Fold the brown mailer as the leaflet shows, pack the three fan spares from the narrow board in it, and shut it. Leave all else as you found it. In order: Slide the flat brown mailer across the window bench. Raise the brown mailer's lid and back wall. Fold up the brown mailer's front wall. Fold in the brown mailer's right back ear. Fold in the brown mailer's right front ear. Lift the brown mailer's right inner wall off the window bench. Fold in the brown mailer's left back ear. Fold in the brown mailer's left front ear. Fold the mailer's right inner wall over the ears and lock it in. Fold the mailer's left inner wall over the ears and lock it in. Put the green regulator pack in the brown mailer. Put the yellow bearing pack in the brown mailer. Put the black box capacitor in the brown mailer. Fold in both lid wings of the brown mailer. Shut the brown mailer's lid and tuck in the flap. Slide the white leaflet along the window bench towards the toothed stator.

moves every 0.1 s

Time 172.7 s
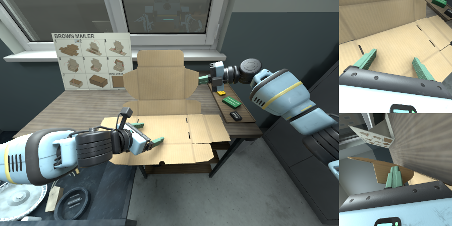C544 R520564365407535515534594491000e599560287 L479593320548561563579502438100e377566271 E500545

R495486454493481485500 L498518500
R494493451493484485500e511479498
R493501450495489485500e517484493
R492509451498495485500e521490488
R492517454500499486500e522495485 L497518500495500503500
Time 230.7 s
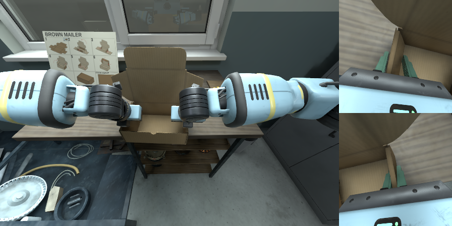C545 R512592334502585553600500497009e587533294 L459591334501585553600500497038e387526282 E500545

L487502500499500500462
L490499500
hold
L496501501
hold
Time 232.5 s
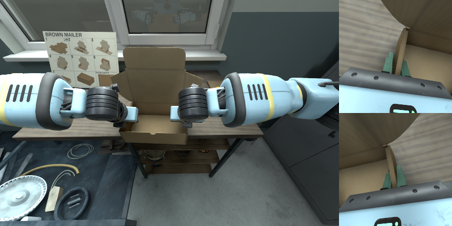C544 R512592334502585553600500497009e586533294 L455592335500585552600503496015e385526281 E500545

L496519500
L496522501
L496524501
L496524501
L496522502
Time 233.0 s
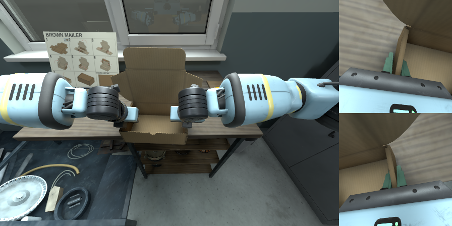C544 R512592335502585553600500496009e586533295 L455593335500587550600502496015e385527282 E500545

L496517502503498501500
L497510502
L497504503504499500500
L498499503504499499485
L499498503
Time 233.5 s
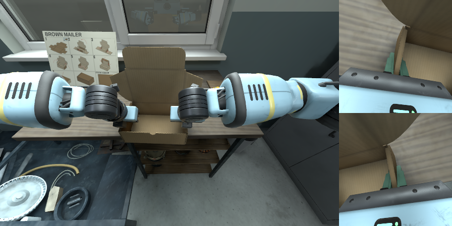C545 R511591334502584554600500497009e586533294 L456592334502587549600500496009e384527281 E500545

hold
L498500503
Le500498500
L498500503503499500500
hold
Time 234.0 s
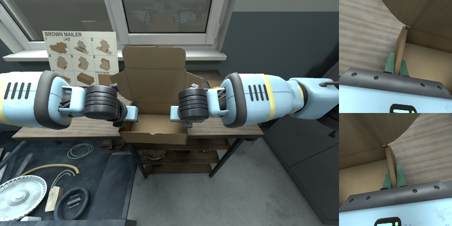C545 R512591334502584554600500497009e586533294 L456592334502587550600500496009e384526280 E500545

hold
R510503516498498500500 L505500515503497500500
R517503532498497500500 L513500529503496500500
R521503539498497501500 L517500535503495500500e526501517
R519503536499497501521 L515499533503496500521e526499515
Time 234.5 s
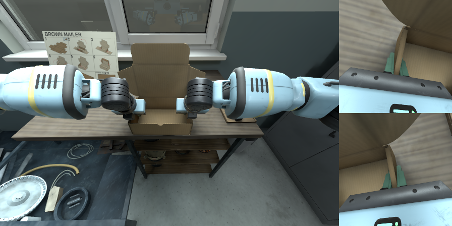C545 R517591347500584554600500501010e590534293 L461592344500587550600500500009e391527285 E500545

R513501522 L508498521504497501500
R505498508 L503496508
R500496501 L501495501
R500491499500500500500 L500491499
R500473491e503483497 L500476492
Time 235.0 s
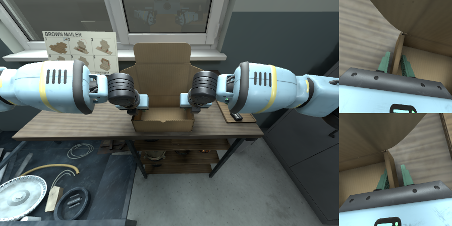C545 R520589350499585553600500502030e592533292 L463589347498585552600501502030e395526287 E500545

R503454483499499500540e508473493 L500458485500501500500
R517452483497497499540e518475488 L498450485499506500500
R534465489493494498540 L494454490499513501500
R549484500489491497532 L490467498498520502500
R557496509487489496500e531500481 L488476504497524502500e488498490
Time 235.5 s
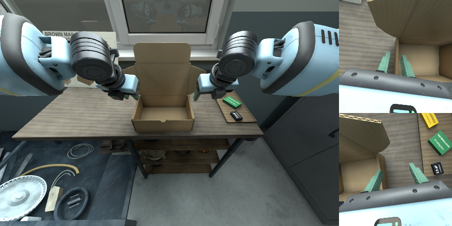C545 R536571345497590543599498513076e603524285 L459567343508586550598503479030e388516280 E500545

R559505515485486495500e523504485 L487482507497525502500e483499487
R557508519485485495500e513505493 L487484508498526501500
R553512523485484495500 L486486508498525502500
R548513526485483495500 L487487507498524502500
R540512525486484496500 L489489506498521502500
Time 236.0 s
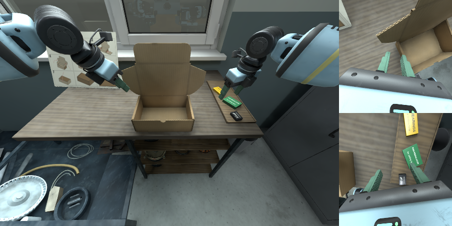C545 R564576357496599514591497541076e607527283 L453559346526589538578503438030e381518275 E500545

R532510522488487496500 L490491505499518502500
R528509520490489496500 L492491504499516502500
R523507516492490497500 L491490504499516501500
R512504509 L489488505498520502500
R503501503 L486487506498524503500e508497506
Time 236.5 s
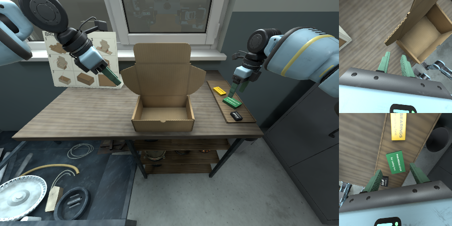C545 R575579365499600499583501555076e595530290 L447553349534591524552503415030e381520276 E500545

L485485506498526502500
L485485506498526502500
L484486507498526503500
L486487506498524503500
R500500500 L489489504498519502500
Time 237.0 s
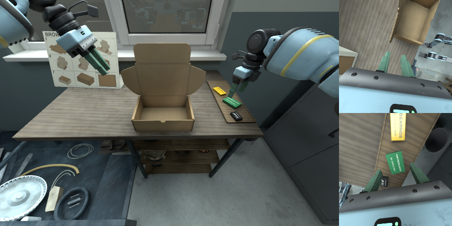C545 R575580365500600500583500555076e595530290 L439545352538593503509500400030e389518282 E500545

L493493503499513501500
L496497502500506501500
hold
L500500500500500500500
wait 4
R500500499 L500499499
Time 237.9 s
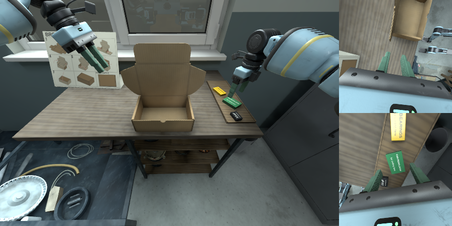C545 R575580365500600500583500555076e595530290 L438544353537593499500499400030e393517284 E500545

R500499498
L500499499
hold
hold
R501518502500499500494
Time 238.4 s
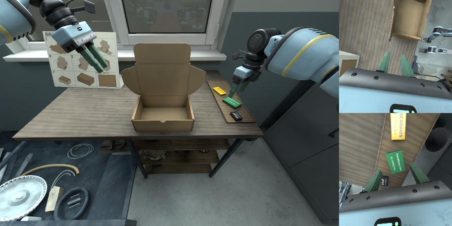C545 R575580365500600500583500555076e596530290 L438544353537593500500499400030e393517284 E500545

R502534503
R502535502e501514501
R501524501e501508500
R500512499
hold
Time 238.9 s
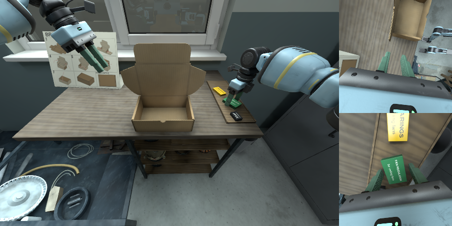C545 R576593365500600500583500556070e596536290 L438544353537593500500499400030e393517284 E500545

R500501500
R500500501500500500475
R500500500
hold
hold
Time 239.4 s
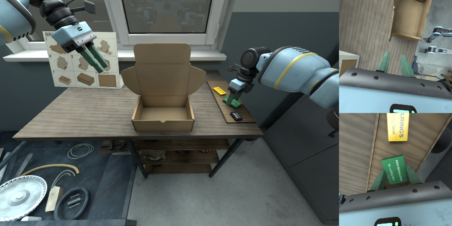C545 R576593365500600500583500556051e596536290 L438544353537593500500499400030e393517284 E500545

hold
R500500500500500500493
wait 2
R500499500
R500493500
R500486500
R500482500
R500483500
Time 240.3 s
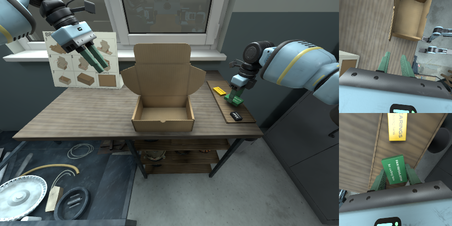C545 R576587365500600500583500556051e596534290 L438544353537593500500499400030e393517284 E500545

R500490500
hold
R500499500
hold
hold
hold
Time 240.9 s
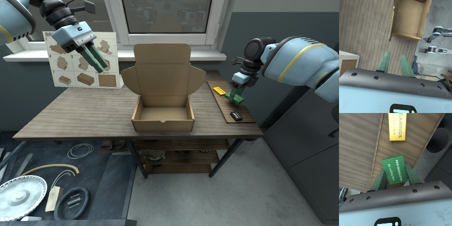C545 R576586365500600500583500556051e596533290 L438544353537593500500499400030e393517284 E500545

R490495493500504500500
R479489484500509500500
R468483475500513500500e512487493
R461480470499516500500
R456480469499517500500
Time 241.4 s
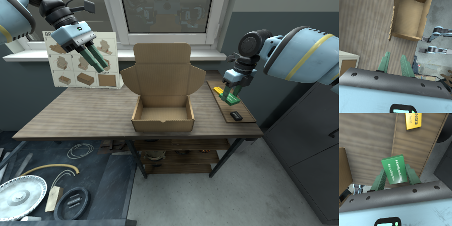C545 R561578354500600501593499537051e600528287 L438543353537593500500499400030e393517284 E500545

R453482471499517501500
R450486475499515501500e488489505
R446489480499513500500e478489507
R444493485499511500500e471492512
R443497489499510500500e467495512
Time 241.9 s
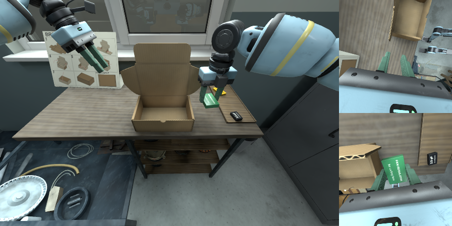C545 R533572343500600500599500513051e592523290 L438544353537593499500499400030e393517284 E500545

R443498491500509501500e463496513
R443501492500508500500e461499511
R447508493500507500500e461502510
R454519494500506500500e465506508
R473535497
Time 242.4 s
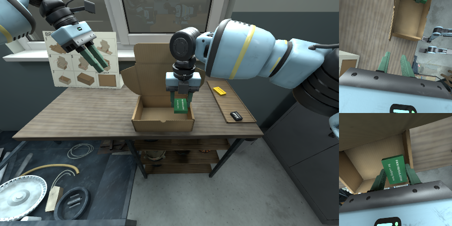C545 R506577339500600500600500499051e572523296 L438544353537593500500499400030e393517284 E500545

R490548500
R500546501
R501533500
R500516500
R500505500500500500512
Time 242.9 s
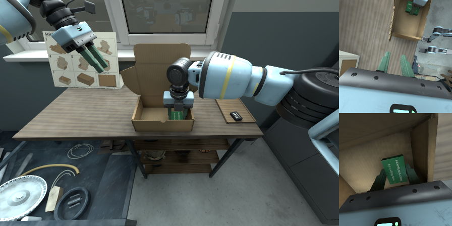C545 R505595339500600500600500499051e570534298 L438544353537593500500499400030e393517284 E500545

hold
hold
hold
hold
hold
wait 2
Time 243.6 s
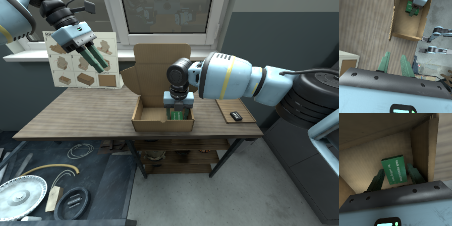C545 R505595339500600500600500499063e570534298 L438544353537593500500499400030e393517284 E500545

R500487500e500489499
R500472500
R498458499
R500452499
R515459502502498500500
